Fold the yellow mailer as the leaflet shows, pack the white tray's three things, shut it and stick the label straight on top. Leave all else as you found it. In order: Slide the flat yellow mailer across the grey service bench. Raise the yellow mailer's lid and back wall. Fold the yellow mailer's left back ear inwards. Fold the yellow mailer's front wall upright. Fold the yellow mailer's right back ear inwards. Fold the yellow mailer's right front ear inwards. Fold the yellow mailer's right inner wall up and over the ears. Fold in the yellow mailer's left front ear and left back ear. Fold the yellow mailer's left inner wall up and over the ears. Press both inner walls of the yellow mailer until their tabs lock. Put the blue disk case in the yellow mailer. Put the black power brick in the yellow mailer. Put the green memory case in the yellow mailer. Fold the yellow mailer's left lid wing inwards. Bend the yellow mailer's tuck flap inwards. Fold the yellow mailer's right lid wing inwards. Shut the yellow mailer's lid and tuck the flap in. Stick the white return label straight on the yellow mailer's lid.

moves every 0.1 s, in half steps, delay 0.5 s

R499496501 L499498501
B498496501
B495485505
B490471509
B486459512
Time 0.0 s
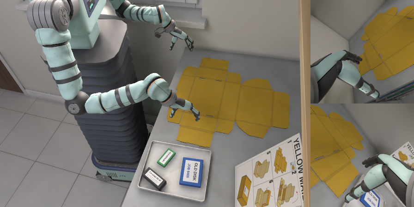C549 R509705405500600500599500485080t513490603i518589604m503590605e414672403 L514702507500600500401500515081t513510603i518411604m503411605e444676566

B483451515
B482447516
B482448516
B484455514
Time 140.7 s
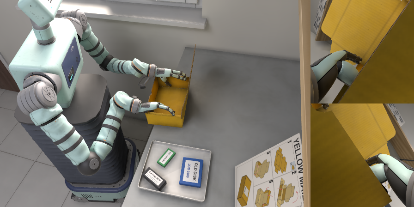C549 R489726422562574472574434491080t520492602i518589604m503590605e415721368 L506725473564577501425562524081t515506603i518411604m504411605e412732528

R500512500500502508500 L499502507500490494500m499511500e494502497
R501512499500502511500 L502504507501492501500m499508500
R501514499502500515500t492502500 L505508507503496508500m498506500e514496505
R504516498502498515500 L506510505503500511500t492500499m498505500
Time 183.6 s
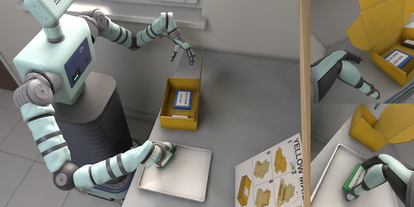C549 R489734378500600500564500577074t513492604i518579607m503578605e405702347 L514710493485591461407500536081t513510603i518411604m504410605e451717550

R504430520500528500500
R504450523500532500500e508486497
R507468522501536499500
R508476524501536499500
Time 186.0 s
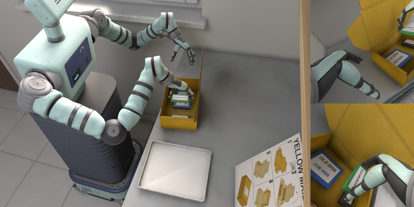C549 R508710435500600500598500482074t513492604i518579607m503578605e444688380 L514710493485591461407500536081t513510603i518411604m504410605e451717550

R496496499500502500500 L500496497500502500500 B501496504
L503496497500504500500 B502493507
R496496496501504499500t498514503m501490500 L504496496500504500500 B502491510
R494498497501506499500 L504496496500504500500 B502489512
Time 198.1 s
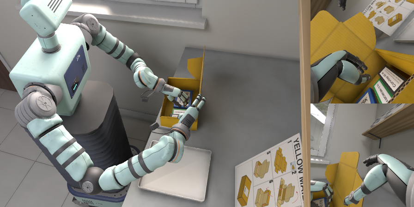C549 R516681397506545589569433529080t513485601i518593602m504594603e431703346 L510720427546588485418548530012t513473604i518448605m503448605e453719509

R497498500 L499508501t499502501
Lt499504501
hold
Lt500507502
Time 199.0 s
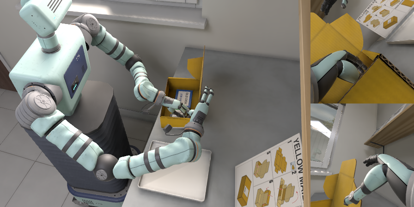C549 R522678402502538593564428528080t513485601i518593602m504594603e438701353 L510728423549586482420552530008t513469603i518448605m503448605e452720509

Lt500512503
hold
R499498504t500503502i500498502m500497502 Lt500513503
R504498523499500499500t500509503i500492503m500492502 Lt500514502
R506498544497500494500t500513503i500487503m500488502 L501508501t500515502
R509498558498500493500t500513502i500489502m500489501
R509498560500500492500t500504501i500493501m500494501 Lt500516503
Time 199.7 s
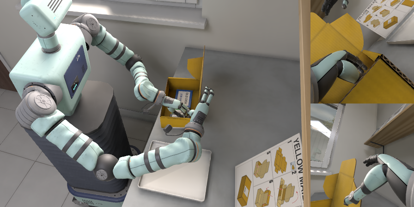C549 R522679402502538593564428528080t513485601i518593602m504594603e438701353 L510728423549585482420552530008t513469604i518448605m503448605e452720509

R506500552498500485500t500502500m500496500 Lt500516503
R502500540496502477500t500487496i500498500 Lt500517503
R495502523493502469500t500491498
R489502509493500463500t500498500m500499500 Lt500518503
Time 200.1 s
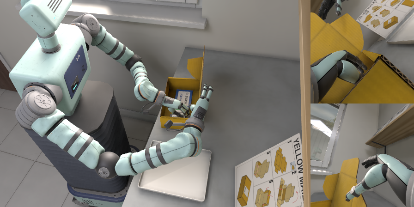C549 R523679410503538592561426529073t512496604i518582605m504583605e440702358 L510728423549585482420552530009t513470603i518448605m503448605e452720509

R486500503493500461500t500508501
R487500502493500461500t500510501 Lt500519503
R489500503493500461500t500506500 Lt500519502
R490502502493500461500t500502501i500498501m500499500 Lt500520502
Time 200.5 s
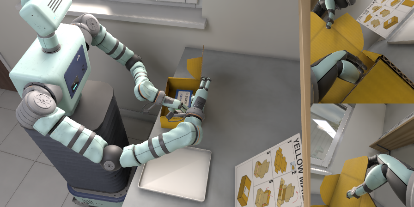C549 R524680419511540591548418531075t513491603i518578605m504579605e442704364 L510728423549585482420552530009t513470604i518448605m503448605e452720508

R490502502493498461500t499508501i500493501m500496500
R492502503493498461500t498513501i500490501m500495500 Lt500521502
R490504505494500459500t497515500i500489500m500495500
R489506506493500458500i501493500 Lt501522502
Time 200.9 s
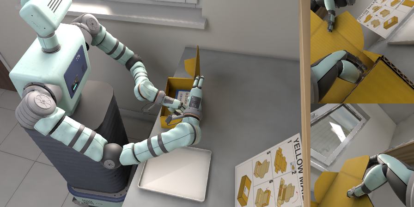C549 R522680419523540589522409535066t514499605i518578605m504578605e441707368 L510728423549585482420552530010t513470604i518448605m503448605e452720508

R487508505493498458500t494506500i501498500m500501500
R487512505494498459500t494500500i501502500
R485520505493500463500t493496500i501503500m500503500 Lt501522503
R483530506495500470500t493493499i501503500m500503500 Lt501523503
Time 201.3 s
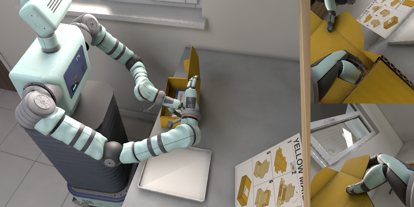C549 R520681419534536587495409540053t519506606i516572606m504574605e440708370 L510728423549585482420552530010t512471604i518448605m503448605e452720508

R490540505496498480500t493491499i502502500 L500510503
R500548503t494495499i502491500m500493500
R514546502
R524540500t496497500i502486501
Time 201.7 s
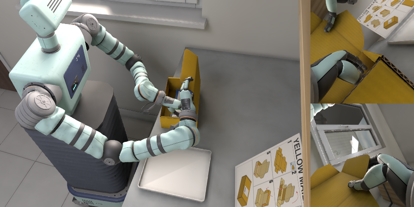C549 R517683420544529585470416545048t520513606i516573605m504575605e439710373 L510728423549585482420552529011t513471604i518448605m503448605e452720508

R518528501t497496500 Lt500523501
Ri501493500
Rt499493500i501506500m500503499
Rt499493500i501509500m500506499 Lt499522502
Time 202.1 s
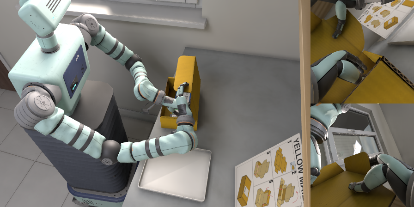C549 R516691420546526585462419545053t516511605i516578605m503575606e438712375 L510727423549585482420552529011t513472605i518448605m503448605e452720509

Ri500509500 Lt499521502
Ri500504500m501503500
R500498500500500500500t499497499m501500500 L500498500500500500500
Rt499497499i500498500 Lt499520502
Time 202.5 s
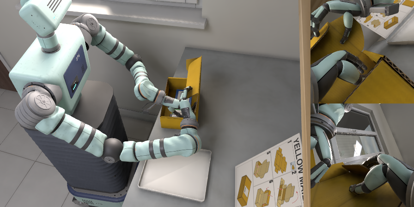C549 R519695420546526585462419545055t513506605i518572605m503574606e439711375 L510728423549585482420552529012t514473604i518448605m503448605e452720509

Rt499496499i500497500m500498500
Ri500496500m500497500 Lt499514501
Rt498497500i500495501 Lt499512501
Rt498497500i500495501m500497501 Lt499511501
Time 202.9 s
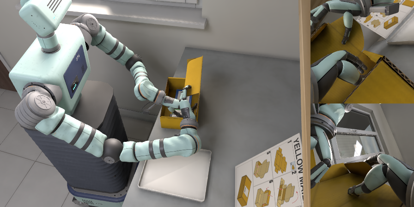C549 R518695420546526585462420545067t514502605i518583605m503581605e439711375 L510727423549585482420552529015t513476605i518448605m503448605e452720508

R493490502i501495501m501496501 L500514506t499510501
R486478503499500504500i501494501 L500524508500498503500t499508501
R493492502t499500500 L502526507t499508502
R513516498497500503500t500502500m499500500 L506524505t498510502
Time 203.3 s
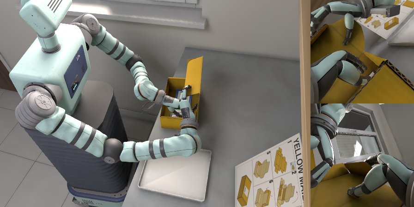C549 R518694420546526585461420545068t514500604i518582605m503580605e439711375 L510727423549585482420552529018t513479605i518448605m503448605e452720508

R518522498i500496500m499501500
Rt501502500 L509518502
R504504498i500496500 Lt497516503
Lt497518503
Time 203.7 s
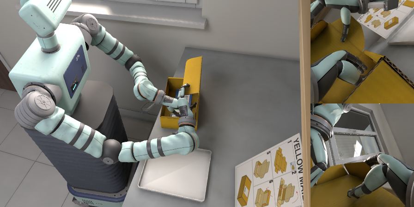C549 R516692420546527585462419546067t512498604i518579605m504577606e438712375 L509728424549585482419552529012t514472604i518448605m503448605e451721509

R500498500m500499499
Rt499499500 Lt497520503
R492494488t499496500i500501500m500503499 Lt496521503
R483488468i499501501 Lt496522503
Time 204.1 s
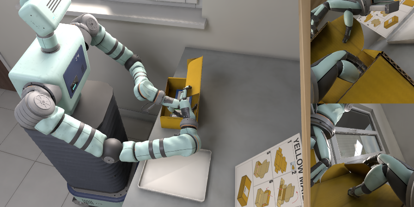C549 R519695420545528585463419546064t513501604i518578605m503579606e439711375 L510728424549586482419552529007t514468603i518448605m503448605e451721509

R475486450500502503500t500497500i499501501m500503501
R472484439500502506500m500501501 Lt496523503
R482480448499504521500 Lt496524503
R500476467496508540500
R511478483495510550500i501501500 Lt496525503
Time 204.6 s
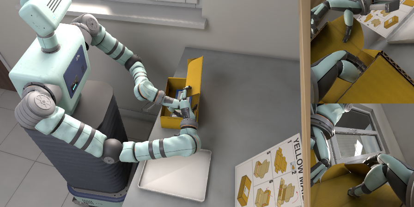C549 R517694418546528584463420547068t513499604i518580605m503580605e438712373 L510729424549585482419552529007t514468603i518448605m503448605e451721509

R514480488495512553500 Lt496526503
R515482487493512551500i500501499
R515482487493512551500 Lt496527503
R515486487493512551500 Lt496527503
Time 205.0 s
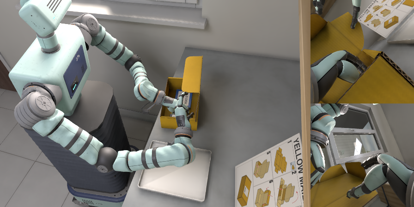C549 R513691406544534583474416548072t513497604i517580606m503582605e433713364 L510728424549585482420552529008t513468603i518448605m503448605e451721509

R515488487493512551500i500501500 L502516504503500503500t496528503
R518490487495512553500
R518494487495514553500 Lt496529502
R522502485496516551500 Lt496530502
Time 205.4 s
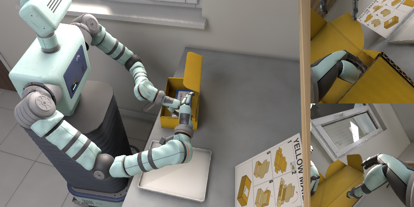C549 R516688403534554577513416553072t513497604i518581606m503582605e434708356 L510728424549585482420552528008t513469603i518448605m503448605e451721509

R528510485500518550500 Lt496530501
R535520486503520549500 Lt496531501
R542530487505524548500
R542534487506526546500 Lt496531501
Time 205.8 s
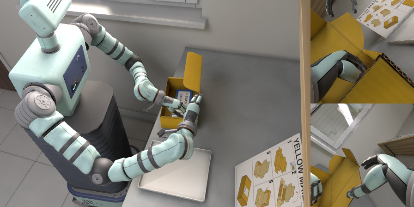C549 R519686400516567572549431553072t513497604i517582605m503582605e436699348 L510728424548586482419552529008t513469604i518448605m503448605e451721509

R540534486507526545500 L502516504
R538534489506524544500 Lt496531502
R534532490504524539500 Lt496531502
R521522492502516527500 Lt497531502
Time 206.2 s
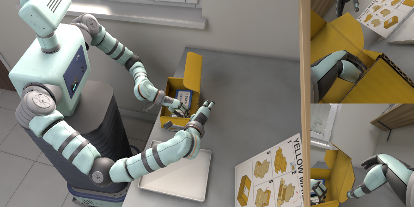C549 R525690396499569572578456544072t513497604i517582605m503582605e440691346 L510728424548586482419552529009t513469603i518448605m503448605e452721509

hold
R501498501499502501500 Lt497532502
hold
R500498503t500502500i500499500m500499500
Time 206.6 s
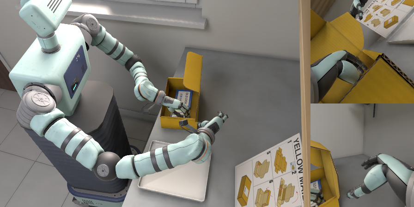C549 R534698393490563577595484526072t513497604i517582605m503582605e445686349 L510728423548586482419552529009t513470603i518448605m503448605e452721509

R496508513501500501500t500505500i500495500m500495500
R490522526503502506500t500505500 L502514504
R490532534503502508500t500505500i500495500m500495500
R496534540503502508500t500505500i500495500m500495500
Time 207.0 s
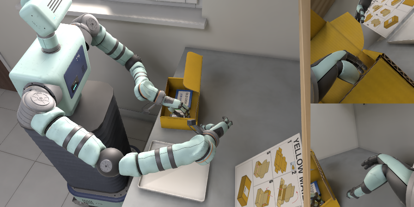C549 R536700392489562578598492520072t513497604i517582605m503582605e446685349 L510728424548586482419552529010t513470603i518448605m503448605e452721509

R492530539505500507500i500498500m500499500
R482524535503498506500t500501500m500499500
R470514529502496504500t500503500i500498500m500499500
R460504526500492503500t500509500i500494500m500496500 L499516504
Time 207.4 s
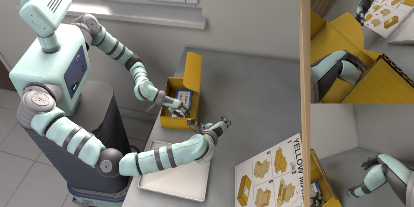C549 R534703395488560579598495519063t513501604i517577605m503578605e445689350 L510728423548586482419552529010t513471603i518448605m503448605e452720509

R459498527500488500500t500499500i500499500m500499500
R465492535500488500500 Lt496530502
R471486544500488500500t503492500
R478480548500488500500t505491500
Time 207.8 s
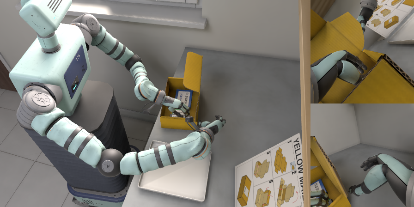C549 R531710403484558580598499520057t513505604i517574605m503575605e443693351 L510728424548586482419552529011t513471603i518448605m503448605e452720509

R480472539504490490500t506492500
R478464526509494476500 Lt497530501
R472462512513496468500t505498500
R465466503513498468500
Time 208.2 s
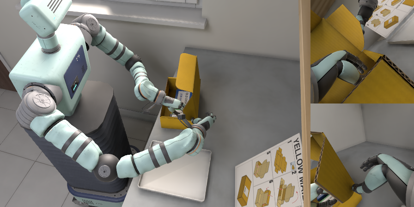C549 R523709409478558579596499528049t509511604i517572605m503573605e441695350 L510728423548586482419552529011t513471604i518448605m503448605e452720509

R459478503509500478500t504501501
R458490507504500490500t501504501i501498500m500499500
R469496510t500510500i501493500m500497499
R486498506501500499500t499510500
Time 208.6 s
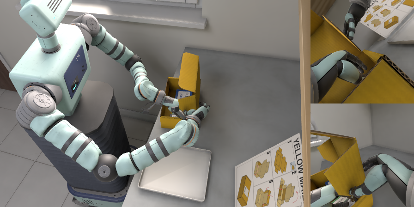C549 R519703416480557579593486533059t512501604i517573605m503574605e437699349 L510728423548586482419552529010t513471604i518448605m503448605e452720509

R496498504
hold
hold
R483502506500498500500
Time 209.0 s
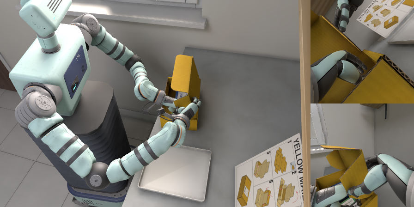C549 R511700416488556582590472532060t514502605i517576605m503574605e430704346 L510728423548586482419552529010t513471604i518448605m503448605e452720509

R469504510497496500500t501502500i500496500m500499500
R466508507489492506500t501500500i500497500
R470512505482488511500t501498500i500498500m501500500
R483508503488490508500i500499500 Lt497530501
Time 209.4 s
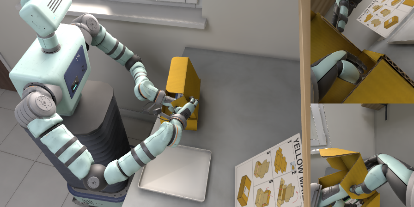C549 R510699417488555583590471532053t512508604i517574605m503572605e430704346 L510728424548586482419552529010t513471604i518448605m503448605e452720509

Rt501498500
R507496501503502500500t500498500i500500501m500498501
R517492502508506497500m500497501
Rt500499500
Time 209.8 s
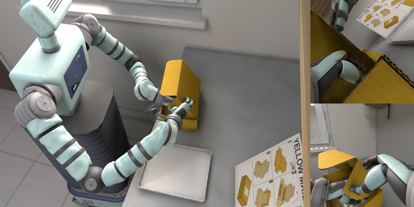C549 R504701417484559579590475537052t512508604i517573605m503574605e428703343 L510728423548586482419552529010t513471604i518448605m503448605e452720509

R503498503501502499500i501499500m500498500
hold
hold
L500498503500500500500t497529502
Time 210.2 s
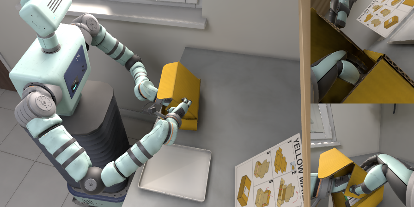C549 R504701417482560578589477538055t512506604i517574605m504574605e429703343 L510728424548586482419552529010t513471603i518448605m503448605e452720509

hold
Ri499500500
Rt501500500 Lt498521501
R499498501 Lt499519501
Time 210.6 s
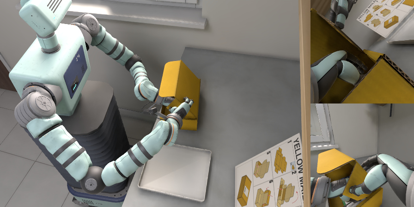C549 R505701417484558580590475536055t512506604i518573606m504573605e428704343 L510728424548586482419552529010t513471603i518448605m503448605e452720509

L500514503t499517501
R499498501 L500524506t499516501
R501498501 L502530507501500501500t499515501
R510494501507502498500 L503530506t499516501
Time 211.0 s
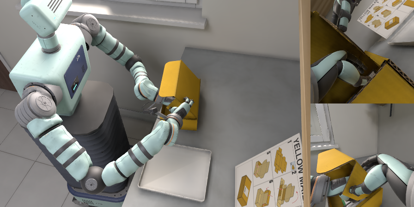C549 R505701417484558580590475536055t512505604i518573606m504573605e428704343 L510726423549585482420552529018t512479605i518448605m503448605e452720508

R518492501510504495500i501499499 Lt499518501
R516496501506504497500
Lt499520502
Rt500501500m500501500 Lt499520502
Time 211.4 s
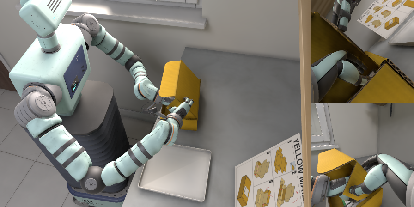C549 R505701417484559579590475536056t513505604i517574606m503574605e429703344 L509727424549585482420552529014t512475605i518448605m503448605e451721509

Rt500502501i500500501
Lt499523503
Rt499502500 L502510504501500499500
L489494506497500489500t499525503
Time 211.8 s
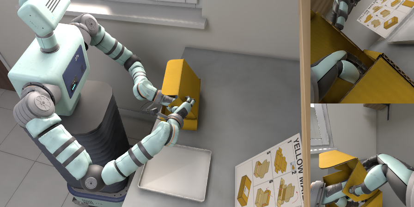C549 R507699417487555582590471533055t513504604i518573605m503572605e429705345 L509728424549586482420552529010t513470604i518448605m503448605e451721509

Rt499502500 L472476510492498479500t499525503
Ri499500500 L450458513492494473500e472516512
L434448515492490471500t499512500
L424444517492486471500t500492500
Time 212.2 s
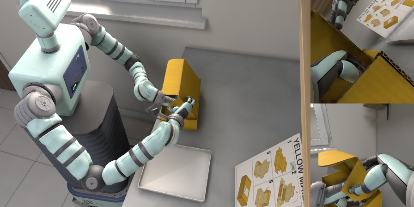C549 R507700417487555582590471533056t513505605i518573606m503573605e429705345 L510728424549585482420552529008t513468603i518448605m503448605e451721509

Ri500499499 L419444520492482476500t501484499
L423442530497476486500t501483498e444528472
Ri500499500 L433436537500474494500e450522459
L446426535501474501500t500495499e458516442
